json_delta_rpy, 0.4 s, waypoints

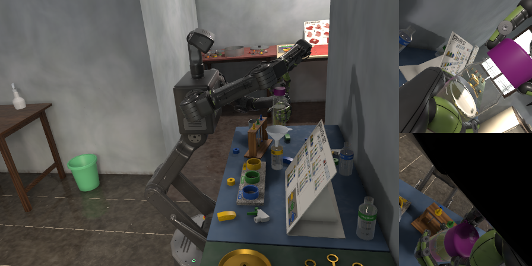R 399 72 1129, 1 0 -100, -100 7 -1, 48, tips 14 15 124, 23 78 125, 6 77 126, -10 43 56, -22 41 51. L 374 40 1031, -65 -76 0, -76 65 1, 27, tips 16 -19 124, 21 -64 124, 4 -58 122, -12 -62 121, -28 -75 108. Base. Camera 392 -1496 1642, -23 88 -41, 97 20 -11

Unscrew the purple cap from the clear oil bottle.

{"right": {"position": {"x": -0.4, "y": -0.2, "z": 0.2}, "rotation": {"roll": -0.2, "pitch": 0.4, "yaw": -0.1}, "grip": 0.73, "thumb": {"thumb_x": 0.1, "thumb_y": -14.4, "thumb_z": -1.0}, "index": {"index_x": 0.4, "index_y": 13.9, "index_z": 0.0}, "middle": {"middle_x": 0.1, "middle_y": 13.5, "middle_z": -0.6}, "ring": {"ring_x": 0.1, "ring_y": -2.0, "ring_z": 2.1}, "little": {"little_x": 0.0, "little_y": -1.0, "little_z": 2.0}}, "left": {"position": {"x": -1.2, "y": -0.4, "z": 1.4}, "rotation": {"roll": -0.1, "pitch": -1.3, "yaw": 0.1}, "grip": 0.13, "thumb": {"thumb_x": -3.1, "thumb_y": -22.0, "thumb_z": -3.0}, "index": {"index_x": -0.7, "index_y": 13.9, "index_z": -3.9}, "middle": {"middle_x": 0.0, "middle_y": 0.2, "middle_z": -0.1}, "ring": {"ring_x": 0.0, "ring_y": -2.6, "ring_z": 0.8}, "little": {"little_x": 0.2, "little_y": 1.6, "little_z": 0.0}}, "base": {"forward": 0.1, "left": 0.0, "turn_left": 0.0}}
